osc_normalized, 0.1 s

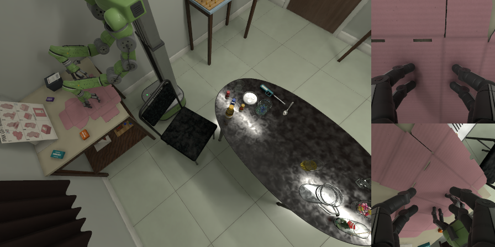R 505 -127 118, 3 39 -92, -64 71 29, 59, tips 18 -38 147, 18 38 146, -18 38 147, -18 -38 147. L 565 29 17, 0 -1 -100, 100 0 0, 65, tips 19 41 147, 18 -40 146, -18 -41 146, -18 41 147. Base. Camera 209 1085 1092, -12 -34 -93, -79 60 -13

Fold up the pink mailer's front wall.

[-0.080, -0.001, -0.020, -0.064, -0.077, 0.099, 0.06, 0.000, 0.000, 0.000, 0.000, 0.000, 0.000, 0.000, 0.000, 0.000, 0.000, 0.000, 0.000, -0.002, 0.000, 0.001, 0.000, 0.000, 0.000, -0.01, 0.000, 0.000, 0.000, 0.000, -0.006, 0.004, 0.000, 0.000, 0.000, 0.000, 0.000, 0.000, 0.000, 0.000, 0.000]
